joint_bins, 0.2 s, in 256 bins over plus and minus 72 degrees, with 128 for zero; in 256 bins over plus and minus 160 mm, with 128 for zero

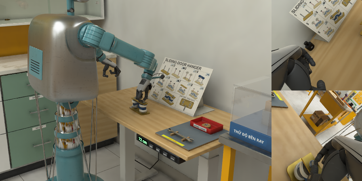R joints 70 14 -91 59 90 -102 -148, 421 -151 70, 0 -1 -100, -96 -27 1, 5, tips 17 31 106, 18 57 108, 6 44 74. L joints 55 59 -78 125 29 -59 57, 427 194 142, 0 0 -100, -94 34 0, 27, tips 16 -18 106, 17 -76 107, 6 -44 74. Torso joints 323. Base. Camera -743 -1645 749, 57 76 -31, 80 -60 0

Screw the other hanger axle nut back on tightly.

128 129 129 128 129 128 130 3 128 129 127 128 127 128 128 128 125 128 128 128 128 128 128 128 72 128 128 128 128 128 128 128 128 128 128 128 128 128
